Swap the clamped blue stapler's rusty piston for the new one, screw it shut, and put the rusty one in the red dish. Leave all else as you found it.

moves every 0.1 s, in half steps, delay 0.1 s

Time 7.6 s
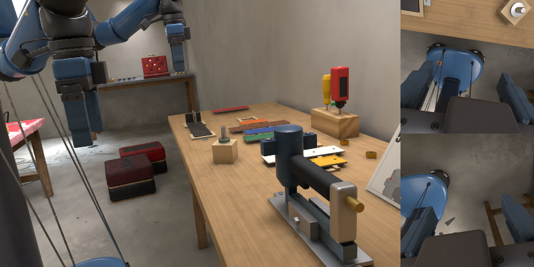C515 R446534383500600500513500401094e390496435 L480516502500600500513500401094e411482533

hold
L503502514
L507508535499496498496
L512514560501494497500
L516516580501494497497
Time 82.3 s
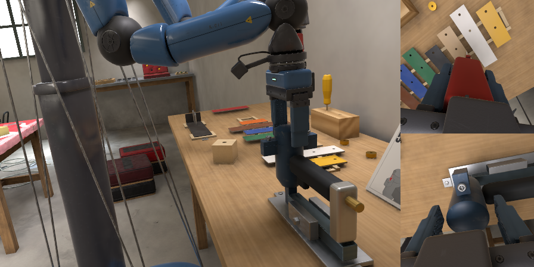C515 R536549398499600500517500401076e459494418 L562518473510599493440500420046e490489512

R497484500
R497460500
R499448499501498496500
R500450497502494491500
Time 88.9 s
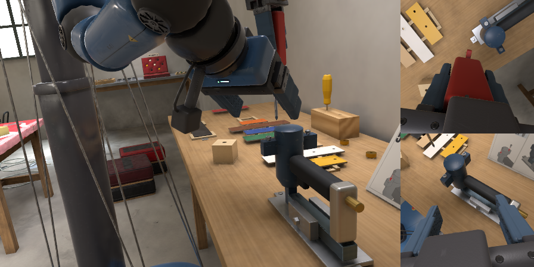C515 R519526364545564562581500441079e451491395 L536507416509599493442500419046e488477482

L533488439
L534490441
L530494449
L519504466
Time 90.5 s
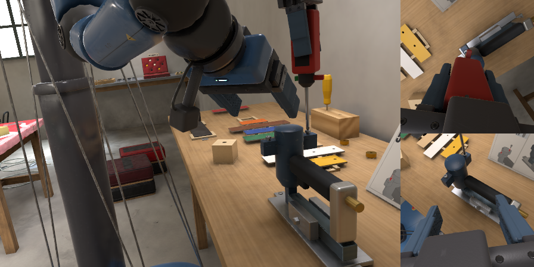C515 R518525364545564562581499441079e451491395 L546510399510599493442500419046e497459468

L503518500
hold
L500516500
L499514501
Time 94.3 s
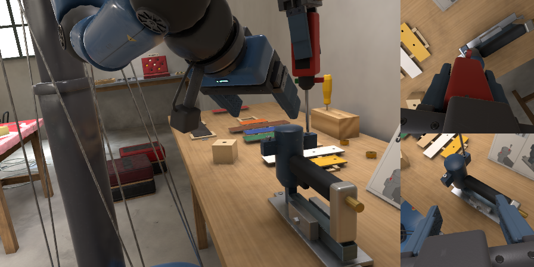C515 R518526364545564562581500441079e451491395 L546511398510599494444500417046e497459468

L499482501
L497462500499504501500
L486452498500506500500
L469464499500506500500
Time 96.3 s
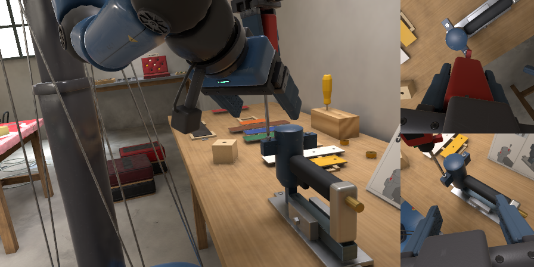C515 R519526364545564562581500441079e451491395 L526510395510599493442500419046e486468470

L499524501
L500520500
L501518499
L503516500
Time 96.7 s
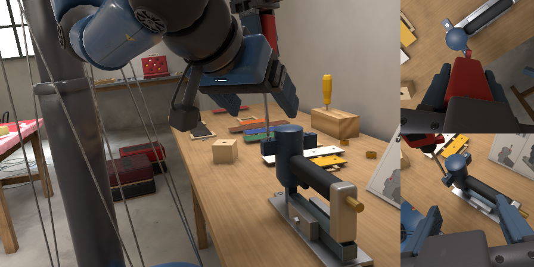C515 R518525364545564562581499441079e451491395 L526510396510599492442500419046e486468470

hold
L499514501
hold
hold
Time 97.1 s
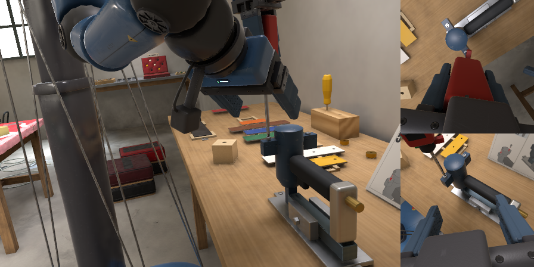C515 R518526364545564562581500441079e451491395 L526510395510599493442500419046e486467469

hold
hold
hold
L500514500
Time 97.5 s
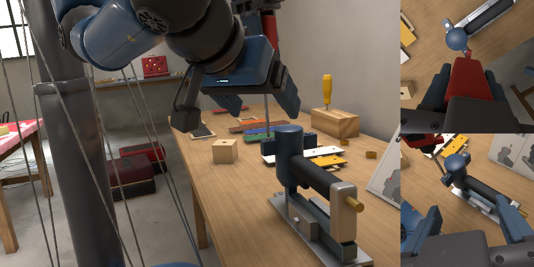C515 R518526364545564562581500441079e451491395 L526510395510599493442500419046e486467470

hold
hold
hold
L500514500
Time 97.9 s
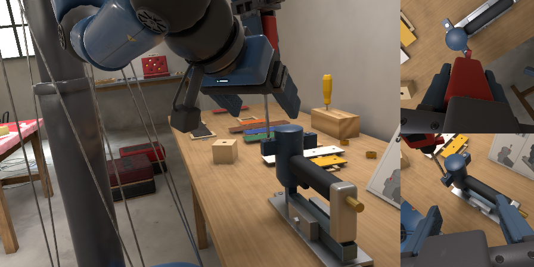C515 R518526364545564562581500441079e451491395 L526510395510599493442500419046e486467470

hold
L499516501
hold
hold
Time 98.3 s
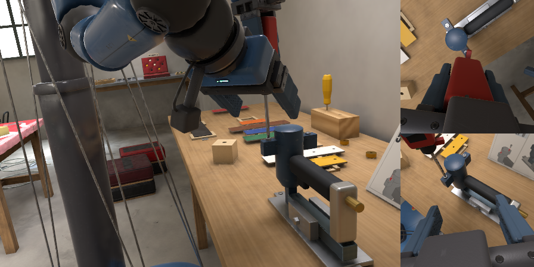C515 R518526364545564562581500441079e451491395 L526511395510599493442500419046e486467470

L500514500
hold
L500514500
hold
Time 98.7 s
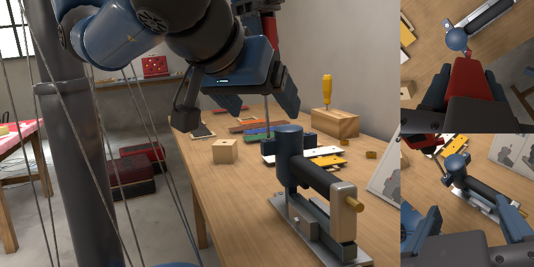C515 R518526364545564562581500441079e451491395 L526511395510599493442500419046e486468470

hold
L500516500
hold
hold
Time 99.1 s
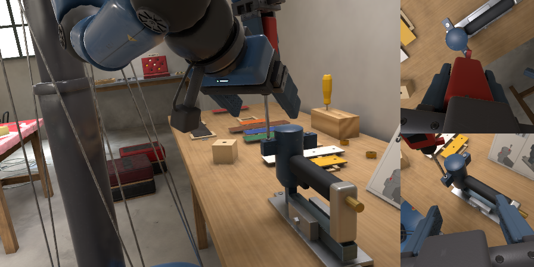C515 R518525364545564562581500441079e451491395 L526511395510599493443500418046e486467470

L499514501500502500500
L499512501500498500500
L500508500500496500500
L501502501500496500500
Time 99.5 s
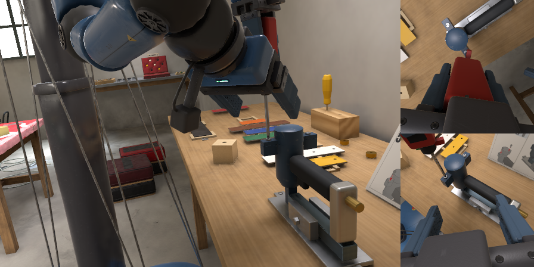C515 R518526364545564562581500441079e451491395 L526511395510599493443500418046e486468470

L503484503500496500500
L510464509
L534456528500496500500
L558462546500492500500
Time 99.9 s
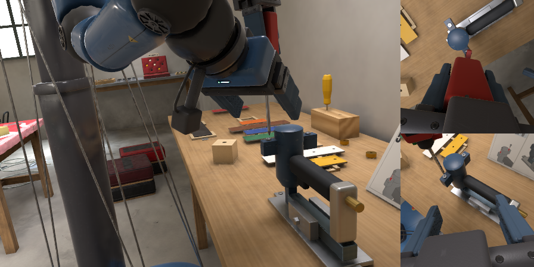C515 R519526363545564562581500441079e451491395 L527507396510599493446500416046e486468470

L573474560500490500500
L580486566500490500500
L576496574501490501500
L568502580500490500500
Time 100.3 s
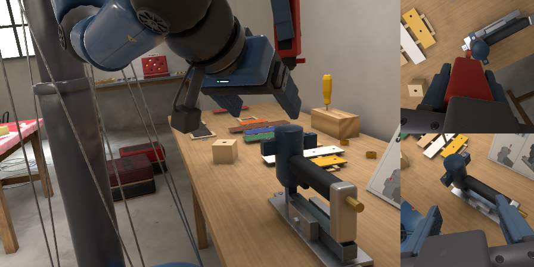C515 R519526364545564562581500441079e451491395 L540502406510599494451500413046e494468475

L561506584500488500500
L556508588501488499500
L552512589501490499500
L550514591500490500500
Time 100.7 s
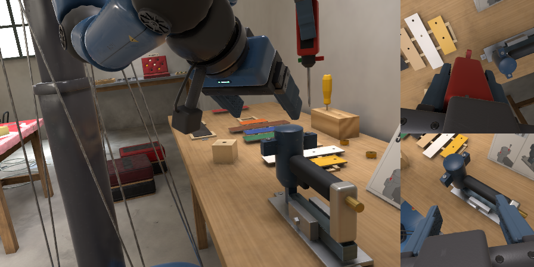C515 R519526364545564562581500441079e451491395 L557503427510599495459500409046e499472485

L549514592500490500500
L546516592500490500500
L543516593500490500500
L542518594503490500500
